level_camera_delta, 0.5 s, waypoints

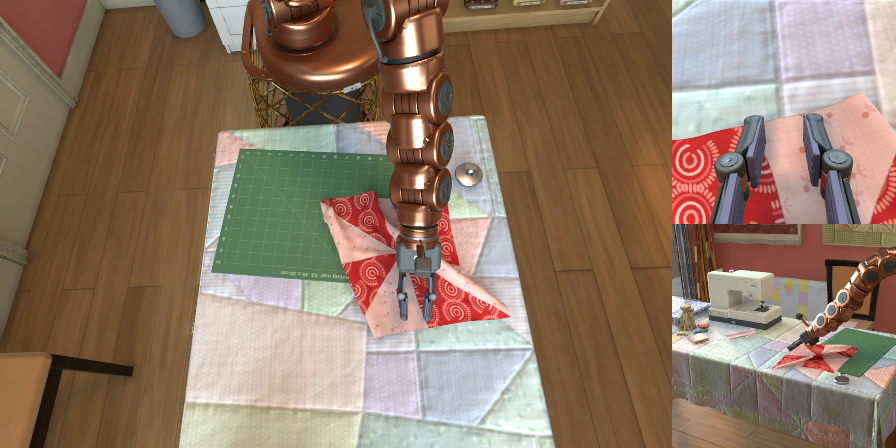R 90 722 152, -3 64 -76, -100 0 4, 28. Camera 759, -7 91 41, 100 7 0

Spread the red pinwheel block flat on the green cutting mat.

R499518500500500500500
